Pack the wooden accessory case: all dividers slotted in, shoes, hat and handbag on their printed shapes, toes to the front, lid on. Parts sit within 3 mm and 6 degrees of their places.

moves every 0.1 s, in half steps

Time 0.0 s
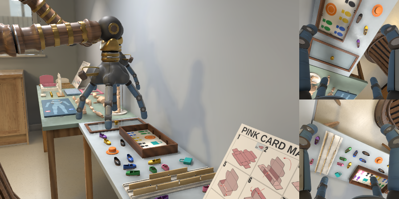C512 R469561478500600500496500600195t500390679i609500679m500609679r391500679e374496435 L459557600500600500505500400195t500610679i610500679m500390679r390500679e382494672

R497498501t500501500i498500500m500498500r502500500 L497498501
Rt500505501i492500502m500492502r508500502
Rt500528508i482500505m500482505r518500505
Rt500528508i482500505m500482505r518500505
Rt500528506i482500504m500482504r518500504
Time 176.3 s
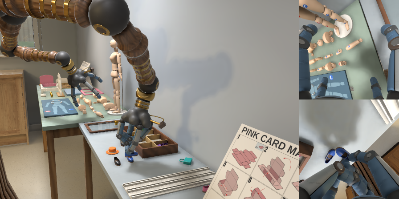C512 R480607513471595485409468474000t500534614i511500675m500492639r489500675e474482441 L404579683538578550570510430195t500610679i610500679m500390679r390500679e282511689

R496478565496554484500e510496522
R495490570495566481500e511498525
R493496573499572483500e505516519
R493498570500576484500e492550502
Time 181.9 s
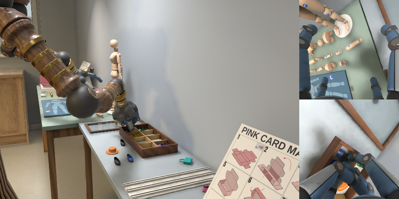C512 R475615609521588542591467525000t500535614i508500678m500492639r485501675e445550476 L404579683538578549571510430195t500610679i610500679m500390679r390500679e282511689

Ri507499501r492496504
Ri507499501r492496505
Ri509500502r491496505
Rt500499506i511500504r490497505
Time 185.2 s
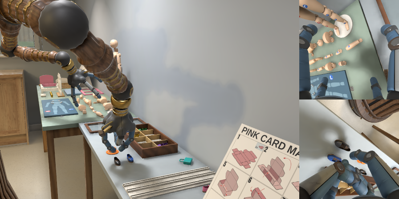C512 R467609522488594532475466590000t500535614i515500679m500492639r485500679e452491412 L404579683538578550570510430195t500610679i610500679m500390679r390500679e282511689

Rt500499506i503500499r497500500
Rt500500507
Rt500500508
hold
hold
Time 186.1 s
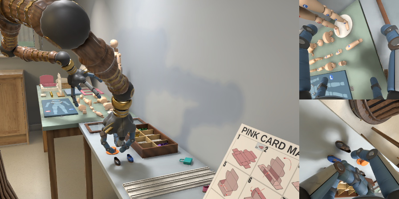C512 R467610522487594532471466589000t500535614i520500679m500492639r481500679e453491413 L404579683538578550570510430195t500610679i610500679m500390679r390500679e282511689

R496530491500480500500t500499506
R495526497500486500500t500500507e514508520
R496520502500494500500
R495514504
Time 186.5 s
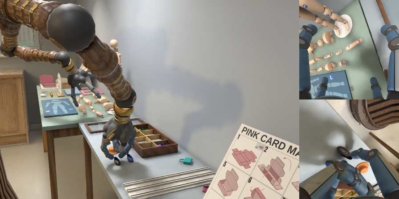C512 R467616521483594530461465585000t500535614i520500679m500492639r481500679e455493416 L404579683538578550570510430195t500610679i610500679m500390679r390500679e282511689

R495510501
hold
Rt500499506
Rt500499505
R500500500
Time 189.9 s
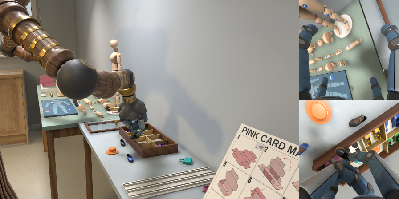C512 R488604559517594531580469552000t500534614i511500675m500492639r489500675e452527437 L404579683538578550570510430195t500610679i610500679m500390679r390500679e282511689

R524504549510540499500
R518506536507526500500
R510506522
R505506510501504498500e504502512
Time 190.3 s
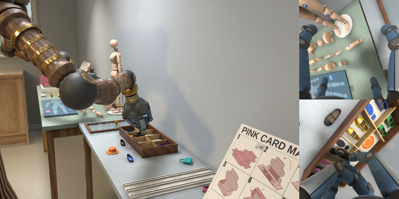C512 R492605568523592531589468532000t500534614i508500673m500492639r492500673e450535445 L404579683538578549570510430195t500610679i610500679m500390679r390500679e282511689

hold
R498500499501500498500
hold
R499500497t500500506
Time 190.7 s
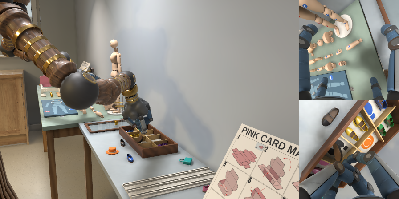C512 R493606569524592531589467531000t500534614i507500673m500492639r493500673e450535446 L404579683538578549570510430195t500610679i610500679m500390679r390500679e282511689

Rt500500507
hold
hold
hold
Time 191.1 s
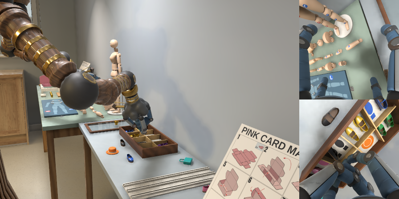C512 R493606569524592531589467531000t500535614i507500673m500492639r493500673e450535446 L404579683538578549570510430195t500610679i610500679m500390679r390500679e282511689

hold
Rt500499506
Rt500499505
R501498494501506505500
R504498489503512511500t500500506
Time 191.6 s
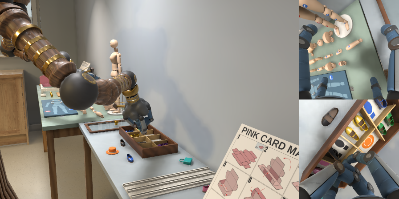C512 R493606568522593531591469528000t500534614i507500673m500492639r493500673e450535446 L404579683538578549570510430195t500610679i610500679m500390679r390500679e282511689

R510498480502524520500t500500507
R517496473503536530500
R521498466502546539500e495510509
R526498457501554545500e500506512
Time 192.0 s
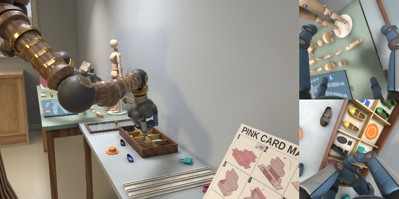C512 R496606563510595528599488504000t500535614i507500673m500492639r493500673e448537447 L404579683538578549570510430195t500610679i610500679m500390679r390500679e282511689

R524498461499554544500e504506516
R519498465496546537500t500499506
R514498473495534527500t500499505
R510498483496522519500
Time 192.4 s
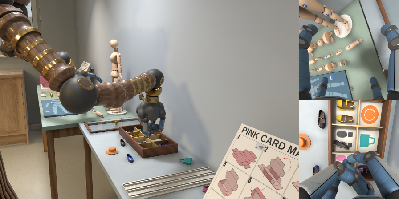C512 R500606555491596526593518467000t500535614i507500673m500492639r493500673e449539449 L404579683538578549570510430195t500610679i610500679m500390679r390500679e282511689

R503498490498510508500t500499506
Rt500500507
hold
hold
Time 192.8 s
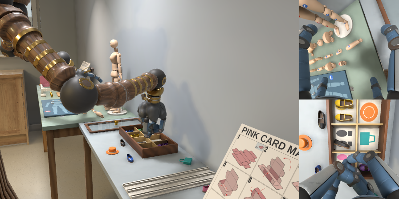C512 R500605554489596526592519465000t500535614i507500673m500492639r493500673e449539450 L404579683538578549570510430195t500610679i610500679m500390679r390500679e282511689

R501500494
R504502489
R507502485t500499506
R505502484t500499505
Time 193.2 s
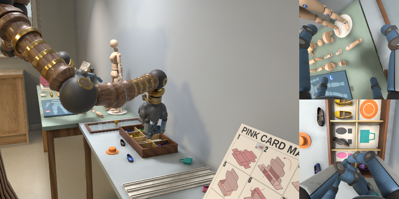C512 R502606552490596526592519465000t500535614i507500673m500492639r493500673e449539449 L404579683538578549570510430195t500610679i610500679m500390679r390500679e282511689

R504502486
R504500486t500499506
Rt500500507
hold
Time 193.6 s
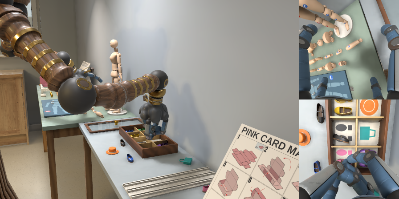C512 R502606550490596526592519465000t500535614i507500673m500492639r493500673e448539448 L404579683538578549570510430195t500610679i610500679m500390679r390500679e282511689

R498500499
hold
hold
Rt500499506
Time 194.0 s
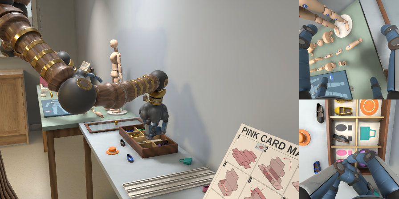C512 R502606550490596526592519465000t500535615i507500673m500492640r493500673e448539448 L404579683538578549570510430195t500610679i610500679m500390679r390500679e282511689

R497498501497500501500t500499505
R495500504494496499500
R491500511487490494500t500499506
R487502518479484492500t500500507e539472533
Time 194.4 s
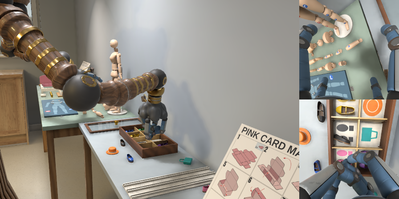C512 R501607552491598518594515469000t500534614i507500673m500492639r493500673e451537450 L404579683538578550570510430195t500610679i610500679m500390679r390500679e282511689

R482502526473480491500e549464551
R479504532470476491500e552462569
R478504533466474494500
R479504532465474493500
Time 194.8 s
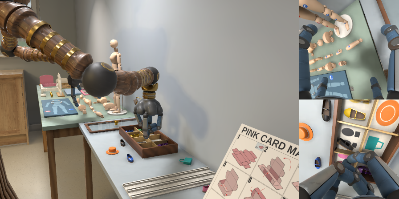C512 R498608557495600496598505482000t500535615i507500673m500492639r493500673e462529464 L404579683538578550571510430195t500610679i610500679m500390679r390500679e282511689

R479506532465474495500t500499506
R481506528469476498500t500499505
R485502521476482497500
R488500512485488498500t500499506
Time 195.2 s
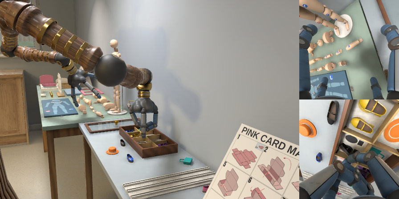C512 R494609564500596471600500500000t500535614i507500673m500492639r493500673e468524483 L404579683538578549570510430195t500610679i610500679m500390679r390500679e282511689

R493498503493494500500t500500507
R497500501497498501500
hold
hold
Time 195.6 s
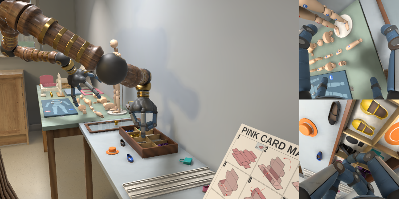C512 R494609564501595469600500502000t500535614i507500673m500492639r493500673e468523486 L404579683538578550570510430195t500610679i610500679m500390679r390500679e282511689

hold
Rt500499505i486500489r487500506
hold
Ri486500489
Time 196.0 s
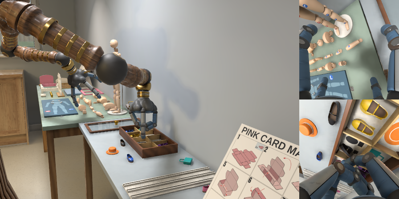C512 R494609564501595469600500502000t500535614i498500666m500492639r484500677e468523486 L404579683538578549570510430195t500610679i610500679m500390679r390500679e282511689

Rt500499506i487500488
Rt500500507i488500488
Ri488500487
Ri488501488
Ri488501487
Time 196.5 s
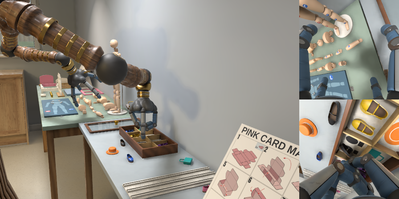C512 R494609564501595469600500502000t500535614i491499659m499492638r480500679e468523486 L404579683538578549570510430195t500610679i610500679m500390679r390500679e282511689

hold
Rt500499506
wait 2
R498506499
R498514499t500499507
R497520498t500499508e499502509
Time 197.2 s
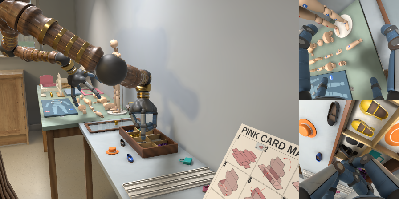C512 R494611564500595469600500502000t500535614i491499659m499492638r480500679e468524487 L404579683538578549570510430195t500610679i610500679m500390679r390500679e282511689

R497522498
R499518497
R499510497
R498504499t500499506
